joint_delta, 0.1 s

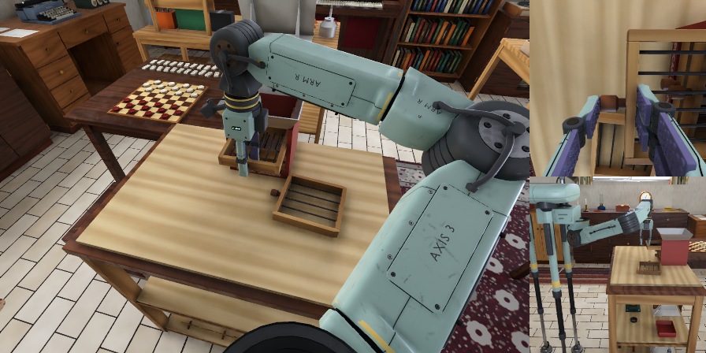R joints 36 108 -76 109 -68 97 -14, 636 165 150, -1 0 -100, 100 1 -1, 37. Torso joints 587. Base. Camera 235 20 538, 68 17 -71, 25 -97 0

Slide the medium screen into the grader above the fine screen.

R488499489461486504471464 B500500500
